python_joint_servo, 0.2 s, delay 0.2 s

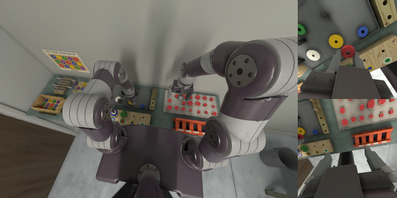R joints -16 11 5 128 0 37 16, 345 -106 319, 0 0 -100, 0 -100 0, 94. L joints 3 13 76 72 2 19 -50, 378 201 96, 1 -1 -100, -71 -70 0, 35. Torso joints 837. Base. Camera 6 10 874, 47 7 -88, 16 -99 0
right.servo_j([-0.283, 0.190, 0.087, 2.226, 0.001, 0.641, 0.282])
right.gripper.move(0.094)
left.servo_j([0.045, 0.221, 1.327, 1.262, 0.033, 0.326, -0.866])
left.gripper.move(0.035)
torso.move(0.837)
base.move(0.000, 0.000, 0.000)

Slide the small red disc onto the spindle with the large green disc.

right.servo_j([-0.283, 0.189, 0.087, 2.224, -0.001, 0.643, 0.283])
left.servo_j([0.241, -0.010, 1.452, 1.496, 0.001, 0.209, -0.902])
left.gripper.move(0.025)
